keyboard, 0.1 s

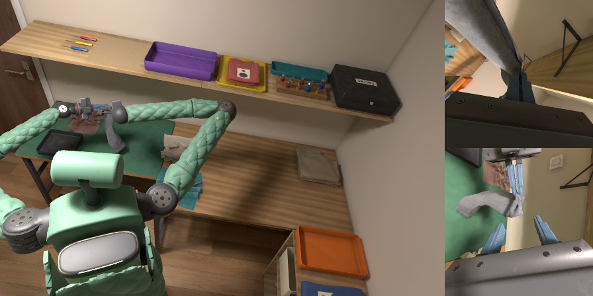R -421 1087 1211, -37 53 76, -23 -85 47, 57. L -500 1136 1274, 89 13 44, -10 -87 47, 4. Base. Camera 1547, 11 73 68, 99 -15 0

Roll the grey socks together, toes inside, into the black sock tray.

L> x2
